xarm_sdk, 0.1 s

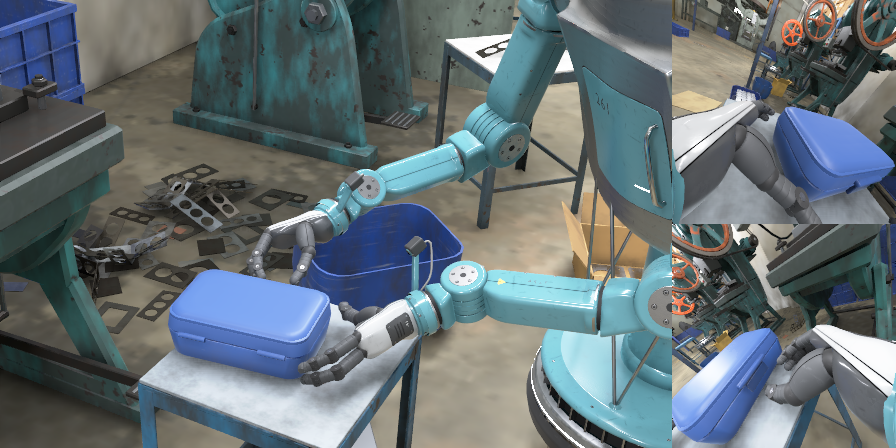R 687 -121 489, 41 84 -36, 88 -46 -7, 36, tips 15 22 124, 21 72 125, 4 73 125. L 674 38 481, 74 -56 -38, -60 -80 0, 96, tips 15 36 107, 21 -130 107, 4 -130 108. Camera 1017 1052 1257, -30 -82 -48, -95 32 4
right.set_servo_cartesian([686.6, -120.7, 489.5, -168.9, -68.2, 52.0])
right.set_gripper_position(317)
right.move_thumb(15.4, 21.7, 124.3)
right.move_index(21.1, 72.1, 125.3)
right.move_middle(4.2, 72.7, 125.2)
left.set_servo_cartesian([674.3, 38.3, 480.9, -179.6, -67.6, -37.5])
left.set_gripper_position(850)
left.move_thumb(15.1, 36.2, 106.6)
left.move_index(21.2, -129.6, 107.0)
left.move_middle(4.0, -130.5, 107.9)

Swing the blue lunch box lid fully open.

right.set_servo_cartesian([690.9, -113.1, 486.0, -168.9, -68.2, 51.7])
right.set_gripper_position(319)
right.move_thumb(15.5, 21.4, 124.3)
right.move_index(21.0, 72.0, 125.4)
right.move_middle(4.1, 72.5, 125.2)
left.set_servo_cartesian([690.2, 25.2, 474.3, -180.6, -66.8, -36.6])
left.move_thumb(14.5, 36.4, 106.1)
left.move_index(21.1, -129.5, 107.7)
